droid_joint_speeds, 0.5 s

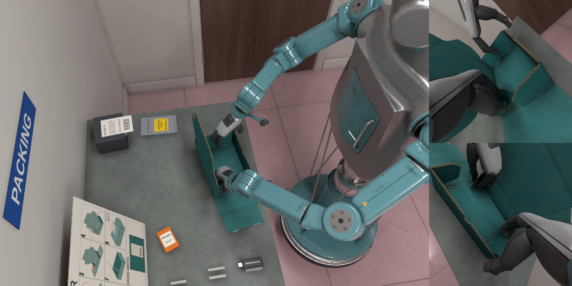R joints 42 21 -52 95 21 -85 29, 494 -119 59, -13 -21 -97, 94 29 -19, 73, tips 15 2 124, 21 91 126, 4 89 125. L joints 60 24 -77 71 69 -38 -31, 551 64 27, 21 4 -98, -35 94 -3, 0, tips 16 -42 122, 18 -54 125, 4 -52 123. Torso joints 369. Base. Camera 647 649 1211, -7 -55 -84, -99 16 -2

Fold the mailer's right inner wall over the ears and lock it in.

[-0.04, 0.02, 0.00, 0.04, -0.07, 0.07, 0.06, 0.24, 0.000, 0.000, 0.000, 0.000, 0.000, 0.000, 0.000, 0.004, 0.000, 0.00, 0.00, 0.00, 0.00, 0.00, 0.00, 0.00, 0.99, 0.000, 0.000, 0.000, 0.000, 0.000, 0.000, 0.000, 0.000, 0.000, 0.000, 0.000, 0.000, 0.000]
